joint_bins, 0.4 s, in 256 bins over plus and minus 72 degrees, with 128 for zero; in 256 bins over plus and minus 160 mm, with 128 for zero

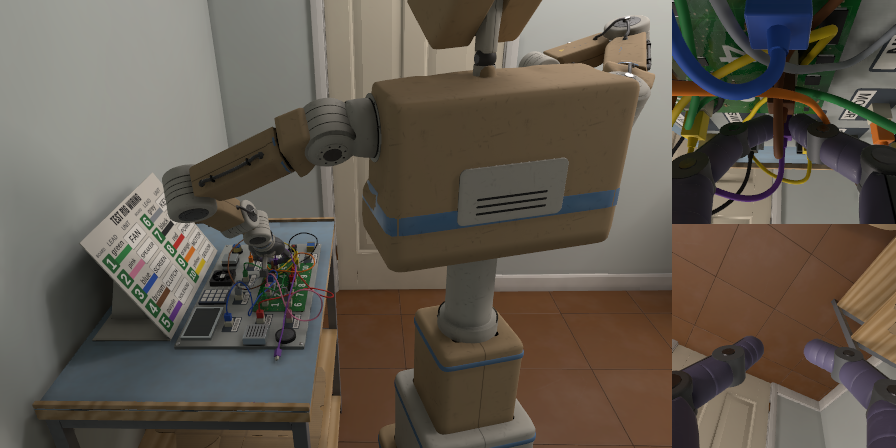R joints 112 42 -113 136 -71 -4 76, 322 -254 232, 17 4 -98, -26 97 0, 26, tips 0 -21 146, 0 21 147. L joints 32 67 -77 99 -7 -21 -10, 421 380 43, 62 -18 -77, 23 97 -4, 5, tips 0 10 145, 0 -11 146. Torso joints 659. Base. Camera -842 430 772, 88 -16 -45, -20 -98 -5

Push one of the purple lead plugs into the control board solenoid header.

128 128 128 128 128 128 128 52 128 128 128 128 128 128 128 128 128 128 128 128 128 55 128 155 139 128 93 145 128 128 128 128
